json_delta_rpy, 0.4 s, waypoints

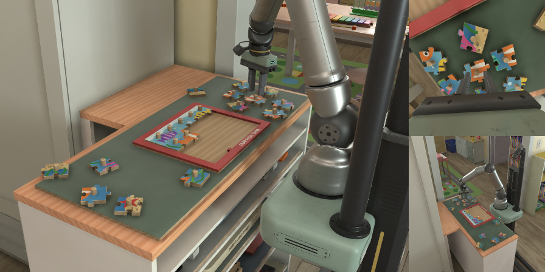R 366 -261 52, 0 0 -100, 96 -29 0, 30. Base. Camera -223 1082 643, 44 -77 -46, -86 -51 3

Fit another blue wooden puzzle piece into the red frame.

{"arm": {"position": {"x": 0.2, "y": -0.2, "z": -17.7}}, "base": {"forward": 0.0, "left": -0.1, "turn_left": 0.0}}
